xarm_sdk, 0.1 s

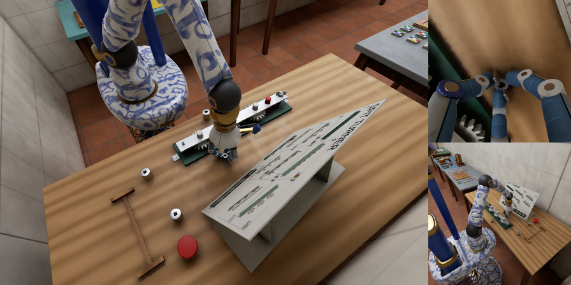R 484 141 857, 0 0 -100, 58 -82 0, 15, tips 0 -14 148, 15 9 148, -13 7 148. Base. Camera 773 -45 1423, -51 26 -82, 52 85 -5
arm.set_servo_cartesian([483.8, 141.1, 856.6, 179.8, -0.2, 35.3])
arm.set_gripper_position(88)
arm.move_thumb(0.0, -13.6, 147.5)
arm.move_index(14.7, 8.8, 147.7)
arm.move_middle(-13.4, 7.3, 148.0)
base.move(0.0, 0.0, 0.0)

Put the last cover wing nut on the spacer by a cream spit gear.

arm.set_servo_cartesian([483.9, 141.2, 856.1, 179.8, -0.2, 35.4])
arm.set_gripper_position(1)
arm.move_thumb(0.0, -7.6, 144.5)
arm.move_index(7.7, 3.8, 143.7)
arm.move_middle(-6.4, 4.4, 144.0)
base.move(0.0, 0.1, 0.0)
